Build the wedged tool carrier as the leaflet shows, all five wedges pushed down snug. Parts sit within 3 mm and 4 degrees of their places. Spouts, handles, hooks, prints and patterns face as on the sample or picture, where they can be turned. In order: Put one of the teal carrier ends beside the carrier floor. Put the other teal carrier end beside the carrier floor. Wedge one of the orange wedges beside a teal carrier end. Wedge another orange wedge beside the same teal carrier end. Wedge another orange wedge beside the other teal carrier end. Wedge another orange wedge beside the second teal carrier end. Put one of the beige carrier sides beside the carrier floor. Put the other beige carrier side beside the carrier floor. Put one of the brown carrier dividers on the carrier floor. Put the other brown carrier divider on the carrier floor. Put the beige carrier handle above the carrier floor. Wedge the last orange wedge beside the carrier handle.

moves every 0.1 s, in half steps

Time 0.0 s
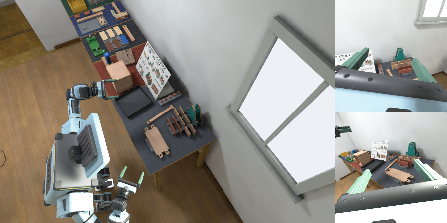C561 R453868344532507594595497468110e420914236 L418831475598507519517523404110e319883494

hold
R500496500 L500496500
R500484500e501494509 L498484499e510492502
R498468499e499484513 L496468499501500498500e514482503
R498456499501500498500e499470513 L498454499e514468503
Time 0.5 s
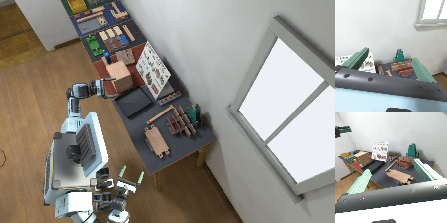C561 R453863344532507594595497468110e421912237 L418826475598506519517523404110e321881495

R498446499e504462512 L498448499e516458504
R498442499e505456510 L498444499e511454504
R500450500e499458508 L498452499e504456501
R500458500500500500500e492462503 L498458499500500500500e498460499
R498460499e489462502 L498458499e496462499
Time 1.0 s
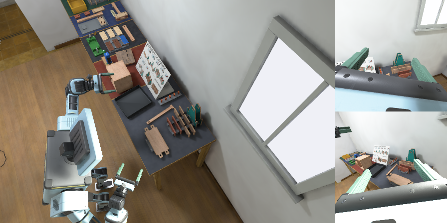C561 R452849344532507595595496468110e421901240 L417812475598505519517523404110e323869495

R498456499501500498500e490458503 L498456499501500498500e496460499
R500458500e490458503 L498460499e496460499
R500462500e488460504 L500462500e496460499
R500462500e486460503 L500462500e494458498
R500466500e483460504 L503464499e493458497
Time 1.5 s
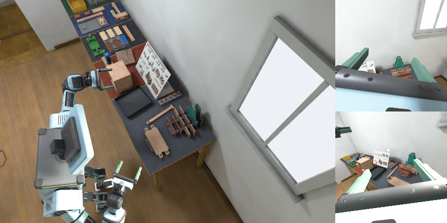C561 R452837344532506595595495468110e418890241 L417801475598505519518524404110e322858495

R502474501499500502500e478466502 L504474500499500502500e493464497
R506488500499500504500e474474501 L506488500499500504500e493474497
R506504500 L510502502e498494499
R504508501 L508508501
hold
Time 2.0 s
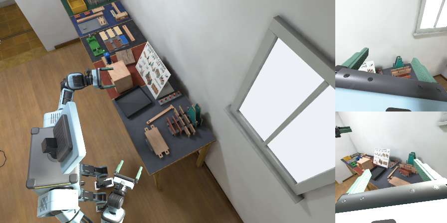C561 R453837345532508595595497468110e413885241 L419800475598507519517523404110e321853494

hold
R498496499500500500500
hold
B503503498
B509508495
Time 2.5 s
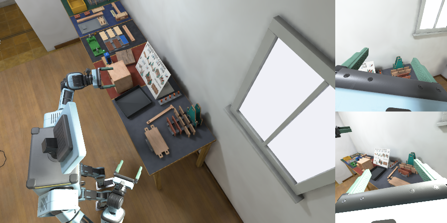C561 R453836344532507594595497468110e413885241 L419799475598506519517523404110e322853495

B515514491
B521519488
B526523485
L501500503 B530527482
B533530480
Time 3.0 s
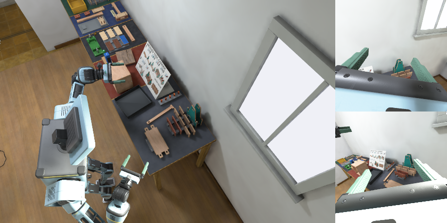C561 R464836353537507592593497463110e418885251 L437799485599506514512523403110e339852509

B536532479
B538534478
B539535477
B539535476
B538534477
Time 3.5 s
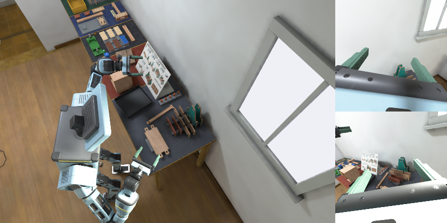C561 R481836365545508589589497455110e426885266 L466799499600507505503523403110e370853530

B536533479
B534530480
B530527482
B526523484
B521519487
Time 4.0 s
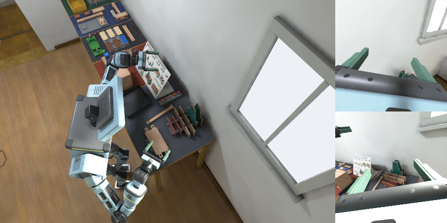C561 R496836373551508585586497449110e434885279 L490799508600507498496523403110e398853546

B515514491
B509509495
B504504498
hold
hold
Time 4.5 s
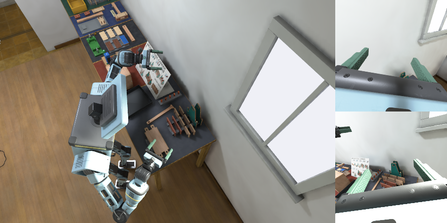C561 R499836374552508585585497448110e437885283 L495799509600506496495523403110e405853550

hold
hold
hold
hold
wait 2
L502506498502502502500
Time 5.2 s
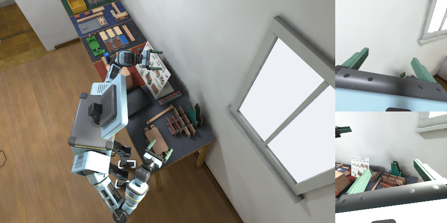C561 R499836374552508585585497448110e437885283 L495799509600507496495523403110e405853550

L510520497503504506500
L521540493504508513500
L530564488507516519500
L535586483511522524500
L535604479511526526500
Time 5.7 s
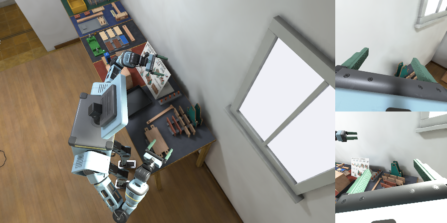C561 R499836374552508585585497448110e437885283 L502815506596523484478528407110e405855550

L532620474510530528500
L528634472508534529500e490522497
L520640470504536529500e488520496
L510644469498538526500e484526496
L500642472495536522500e480528495
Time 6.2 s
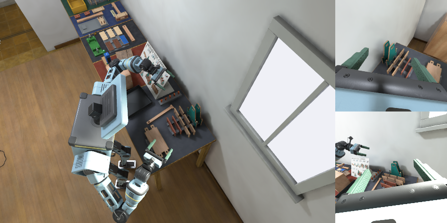C561 R499836374552508585585497448110e437885283 L508853498577547456442521421110e403862549

L491638475494532517500e478526495
L485630478490528515500e481526493
L478620481488524511500e479524493
L476610487489518509500e475520494
L475600491489512507500e476516495
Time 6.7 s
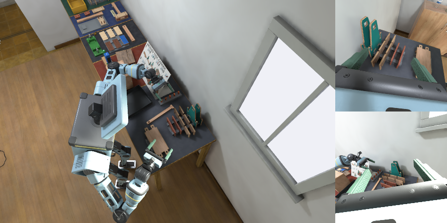C561 R499836374552508585585497448110e437885283 L503887493559549436424506435110e397869547

L477584493491508505500e480512495
L478568495493504505500e484510496
L482550500495502503500e488506496
L488534500496502501500e492502499
L496516499e498502500
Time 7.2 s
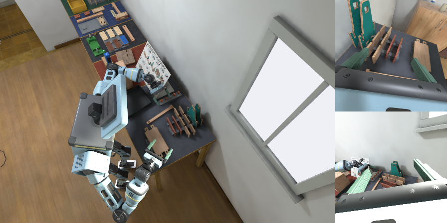C561 R499836374552508585585497448110e437885283 L499902492555546431422500438110e392871546

L498506500e500500500
hold
hold
hold
L522502499503502505460
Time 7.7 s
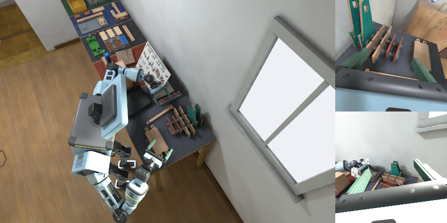C561 R499836374552508585585497448110e437885283 L499902492555547431422500438110e392871546

L543502496507506507460
L549502497509506507460e566474507
L545506498509502505460e553506495
L541506496507502505460e546528486
L541504494507502505460e547540480
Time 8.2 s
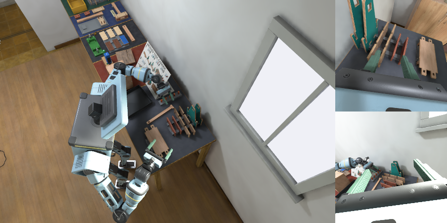C561 R499836374553507585585497448110e437885283 L511903491549555433419500441046e408869546

L545502492509504505500e552548473
L561510484511506508500e573566455
L580508477511506508500e597564441
L591510472513508508500e610540436
L595510473515510508500
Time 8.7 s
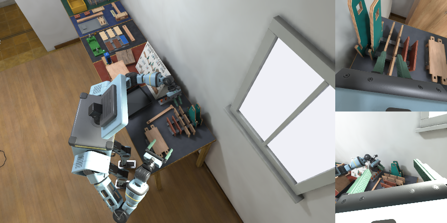C561 R499836374553508585585497448110e437885283 L531906486540565436416500446027e430884533

L591512482515512508500
L588516492513512506500
L571514498510510503500
L548510503508506503500
L526506504
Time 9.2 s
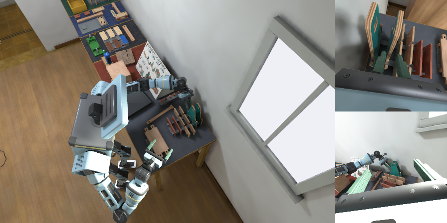C561 R499836374553508585585497448110e437885283 L549910484531573439411499454027e455879517

hold
hold
hold
L505516493
L508532483
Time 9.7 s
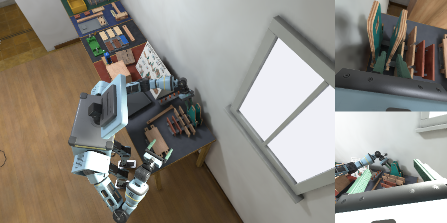C561 R499836374552508585585497448110e437885283 L550912483531573439411499454027e456879516

L509540479
L511536481
L511536481
L510536483
L508532483
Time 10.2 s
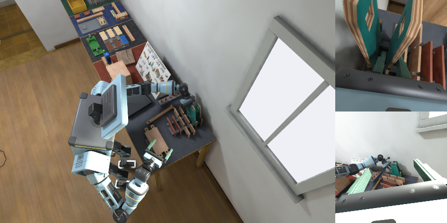C561 R499836374552508585585497448110e437885283 L553922478531573439411499454027e459882510

L506526487
L503514492
hold
L500500500
L500500500500500500473
hold
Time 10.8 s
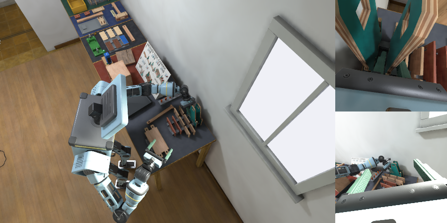C561 R499836374552508585585497448110e437885283 L554925477531573440411500454019e460883508

hold
hold
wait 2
L498500500
L494500497
L491500495
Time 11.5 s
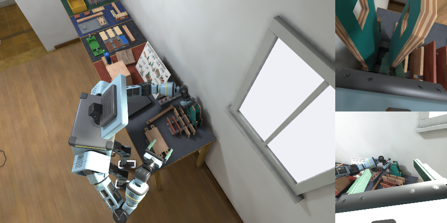C561 R499836374552508585585497448110e437885283 L553925476532573440411500454009e459883508

L487500494
L487500492
L487500492
L487498492
L489498494
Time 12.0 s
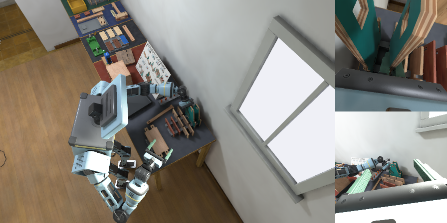C561 R499836374552508585585497448110e437885283 L550925475532573440412500453009e456885511

L489498494
L489498494
L487498494
L489498494
hold
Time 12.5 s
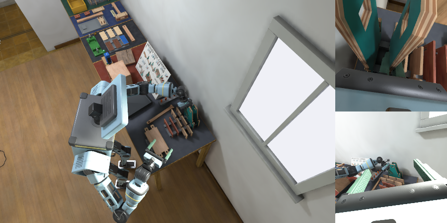C561 R499836374552508585585497448110e437885283 L548925473532573440412500453009e454886513

hold
L498500500
hold
L500496500
L509484505
L521466511
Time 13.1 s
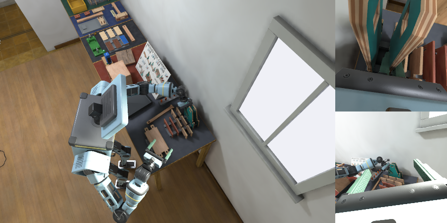C561 R499836374552508585585497448110e437885283 L548924474531573440411499454009e454886513

L532452515
L534448515
L529458512
L519470511
L509482505
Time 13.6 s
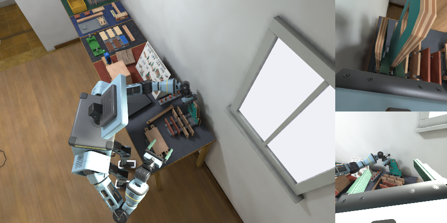C561 R499836374552508585585497448110e437885283 L556912477531573439411499454009e462877510

hold
hold
hold
hold
hold
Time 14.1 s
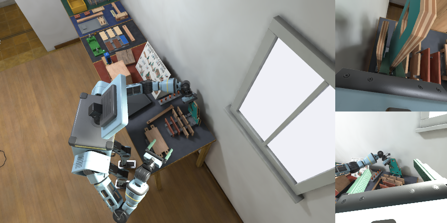C561 R499836374552508585585497448110e437885283 L556911477531573440411499454009e462877509

hold
hold
hold
hold
hold
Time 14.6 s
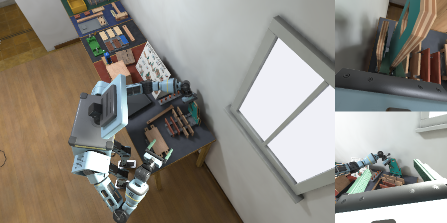C561 R499836374552508585585497448110e437885283 L556911477531573440411499454009e462877509

hold
L487480494
L469458490
L448444497496496497500e455514546
L432438509490494497500
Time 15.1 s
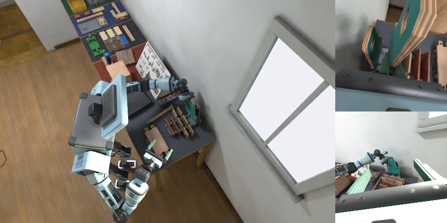C561 R499836374552507585585497448110e437885283 L548902476533572439412500452009e456879516

L425438520489494494500
L422440524487492494500
L420440525485492494500
L420440527487492492500
L420440527487492492500
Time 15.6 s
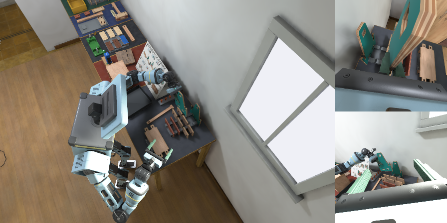C561 R499836374552507585585497448110e437885283 L526886483543562435416500445009e434878534

L422442528487492492500
L430448525489494492500
L439454520489496494500e425468534
L443456518491494495500e430476525
L445458519491494495500e436494513
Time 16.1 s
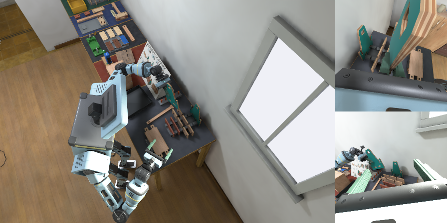C561 R499836374552508585585497448110e436885283 L508873489551553432420500440009e412869546

L445458517491496495500e450528497
L453462518493496493500e461544489
L463472517495494495500
L476482511496496497500
hold
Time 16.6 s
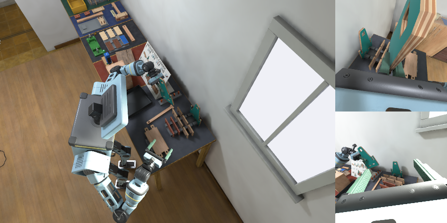C561 R499836374552508585585497448110e437885283 L498865492555548431422500437009e402877544

hold
hold
hold
B500500503
B500500509
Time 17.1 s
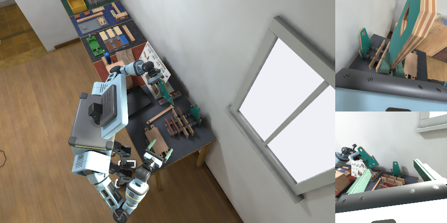C561 R499836375552508585585497448110e437885283 L497865493555548432422500437009e401877544

B500500518
B500500528
B500500537
B500500544
B500500551
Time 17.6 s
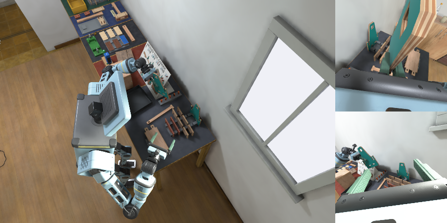C561 R502836390540508591592497460110e451885289 L485865506564548440431500427009e385877544

B500501558
B500501565
B500500570
B501500574
B501500577
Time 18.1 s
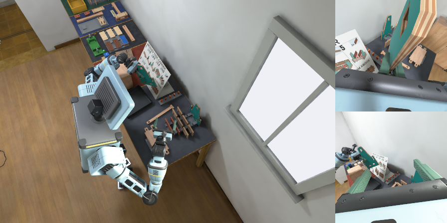C561 R502836420515507599599497485110e478885309 L455865528578547458453500412009e350877539

B500501579
B500501580
B500500580
B500500579
B500500577
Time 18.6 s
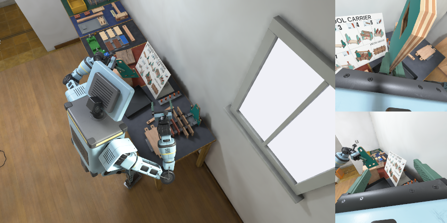C561 R492836454485508599599497516110e503885340 L415865543586547484481500402009e312877522

B501501574
B501501570
B500500564
B500500558
B500500552
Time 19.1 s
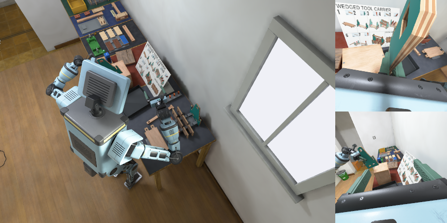C561 R477836478461508592592497540110e516885372 L380865545588547506506500400009e284877498

B500500544
B500500536
B500501527
B500501518
B500500509
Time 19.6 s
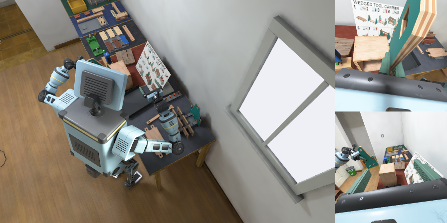C561 R468836488451508587587497549110e519885389 L365865544587548515517500402009e273877485

hold
hold
R525516493497500499460
R550532485492500497460
R573546478490502495460
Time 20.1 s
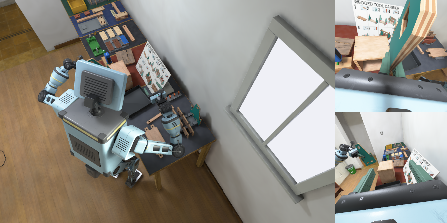C561 R476840485451511587587497549080e519885383 L365865544587548515517500402009e273877484

R587552475487502494460
R593558475487502494460
R593558475487502494469
R592558473486502492500
R594558472486502492500
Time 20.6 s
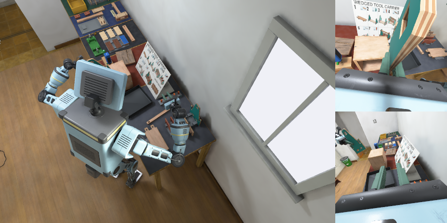C561 R501856478454525585588498548027e519883367 L365865544587548515517500402009e273877484

R595558474485502495500
R595558474485502495500
R592558473487502494500
R592558473486502492500
R592556473484502493500
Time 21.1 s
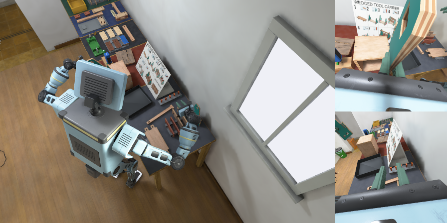C561 R527873470456538582588500547027e519881362 L365865544587548515517500402009e273877484

R592556473485502495500
R592558473487502494500
R594558472487502494500
R594556472485502495500
R592556473484502493500
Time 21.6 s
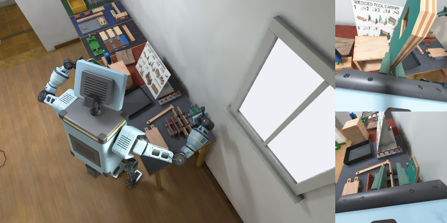C561 R553888462459550576589502546027e522878366 L365865544587548515517500402009e273877484

R591556474486502492500
R587552475487502494500
R568542481490502495500
R544528487492502497500
R522514496
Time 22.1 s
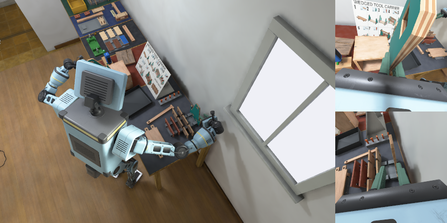C561 R570899457462558572589503546027e525873378 L365865544587548515517500402009e273877484

R508502499
R502500499
hold
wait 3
R499498503
hold
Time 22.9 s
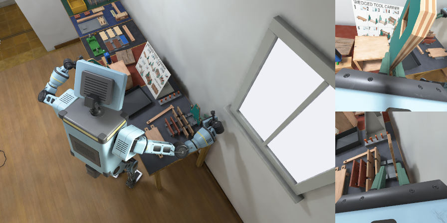C561 R571899457462559572589503545027e525873379 L365865544587548515517500402009e273877484

hold
hold
R491520505500498500500
R482540513
R481560522501498502500
R487566527
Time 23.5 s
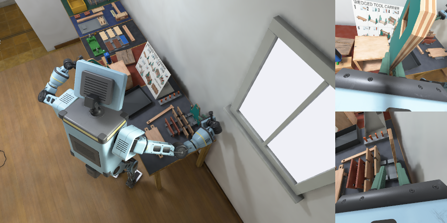C561 R568907460461558571589503546027e524876380 L365865544587548515517500402009e273877484

R494556524
R498536518502502499500
R500516511
hold
hold
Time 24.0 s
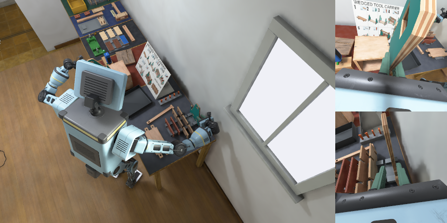C561 R567916464461558572589502546027e522879384 L365865544587548515517500402009e273877484

hold
R495516515
R487534528501500497500
R483542534
R484542530
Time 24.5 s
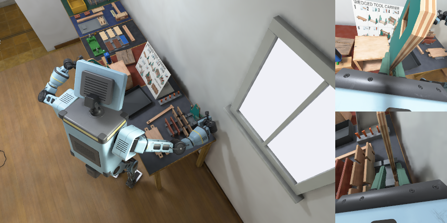C561 R564923470462558572589501546027e521881388 L365865544587548515517500402009e273877484

R485536527
R487530522
R494518513
hold
R500502500
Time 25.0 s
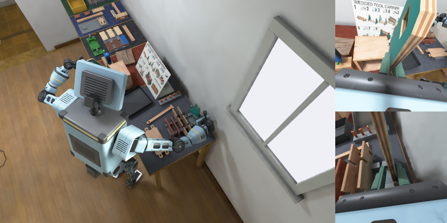C561 R562928474462558572589501546027e519883392 L365865544587548515517500402009e273877484

R500502500500500500473
R500500500
hold
hold
hold
hold
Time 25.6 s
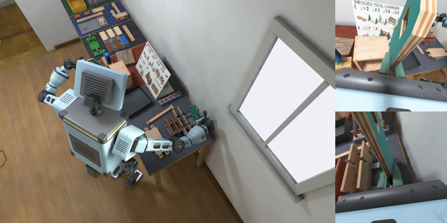C561 R562928474462558572589501546009e519883392 L365865544587548515517500402009e273877484

R500480500
R500458500
R502440499e505492485
R501436497
R500446500
